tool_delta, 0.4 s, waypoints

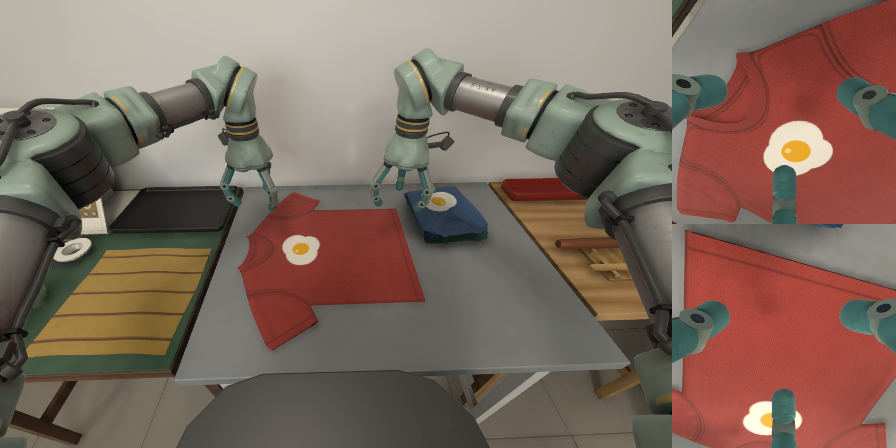R 141 363 497, 0 100 0, -22 0 -98, 78, tips 0 -46 147, 41 23 147, -41 23 147. L -181 376 515, 0 100 0, 22 0 98, 78, tips 0 45 147, 41 -23 147, -41 -23 147. Base. Camera 486, 0 67 74, 100 0 0

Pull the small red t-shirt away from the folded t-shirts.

R492477539500500478487t500508500i494497500m506497500 L497506534499500477486t500492500i494503500m506503500 B500500500
